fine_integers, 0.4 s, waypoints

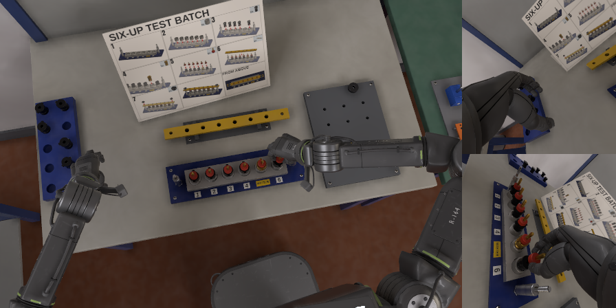R 465 -117 87, 0 0 -100, 74 68 0, 15, tips 12 24 104, 20 52 105, 6 52 105, -9 36 47, -18 35 43. L 543 330 183, 0 0 -100, -100 0 0, 52, tips 12 -7 104, 20 -72 105, 5 -72 105, -8 -34 55, -18 -33 50. Base. Camera 246 88 1170, 24 -7 -97, -30 -95 0
46504,-11710,8731,12625,28743,-4,1532,1237,2389,10412,2024,5155,10525,553,5209,10539,-855,3598,4671,-1825,3487,4253,54277,33036,18328,-22187,22238,-7,5230,1245,-675,10436,2011,-7167,10537,526,-7164,10504,-804,-3408,5505,-1752,-3265,5009,0,0,0

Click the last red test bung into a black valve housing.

46670,-11710,7832,12627,28745,5,0,1449,4057,9903,1824,4255,10225,444,4317,10153,-903,3546,4719,-1765,3414,4321,54278,33030,18330,-22182,22233,0,5238,1251,-682,10438,2009,-7183,10537,522,-7178,10506,-807,-3418,5486,-1731,-3257,5009,-4,21,2
